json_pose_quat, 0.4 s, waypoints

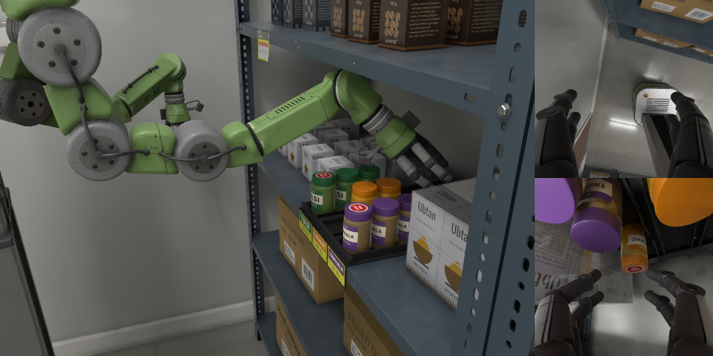R 701 -413 139, 54 -50 -67, 68 74 -1, 62, tips 18 -39 147, 18 39 147, -18 39 146, -18 -39 147. L 415 347 37, 0 0 -100, 0 -100 0, 126, tips 18 74 147, 18 -74 147, -18 -74 147, -18 74 147. Base. Camera 8 -985 496, 44 81 -39, 87 -49 -4
{"right": {"position": [0.701, -0.413, 0.139], "rotation": [0.376, 0.331, 0.852, -0.150], "gripper": 0.062, "thumb": [0.018, -0.039, 0.147], "index": [0.018, 0.039, 0.147], "middle": [-0.018, 0.039, 0.146], "ring": [-0.018, -0.039, 0.147]}, "left": {"position": [0.415, 0.347, 0.037], "rotation": [0.000, -1.000, 0.000, 0.001], "gripper": 0.126, "thumb": [0.018, 0.074, 0.147], "index": [0.018, -0.074, 0.147], "middle": [-0.018, -0.074, 0.147], "ring": [-0.018, 0.074, 0.147]}, "base": [0.000, 0.000, 0.000]}

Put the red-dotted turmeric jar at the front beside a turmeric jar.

{"right": {"position": [0.739, -0.419, 0.140], "rotation": [0.386, 0.335, 0.846, -0.152], "middle": [-0.018, 0.038, 0.147], "ring": [-0.018, -0.038, 0.147]}}
